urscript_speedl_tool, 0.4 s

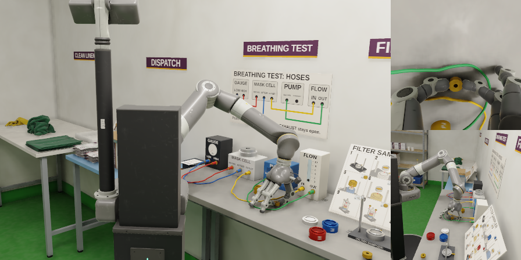R 350 611 1479, -13 99 -5, -87 -14 -47, 23, tips 0 -25 157, 30 95 175, 0 22 160, -30 106 171. Base. Camera 616, 0 19 98, 100 -1 0

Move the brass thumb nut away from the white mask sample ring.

speedl(in_tool([0.000, 0.000, 0.000, 0.00, 0.00, 0.00]), a=5)
rq_move(213)
set_thumb([0.000, -0.015, 0.005])
set_index([0.000, 0.004, -0.001])
set_middle([0.000, 0.023, 0.008])
set_ring([0.000, -0.003, 0.003])
set_base([0.000, 0.000, 0.000])
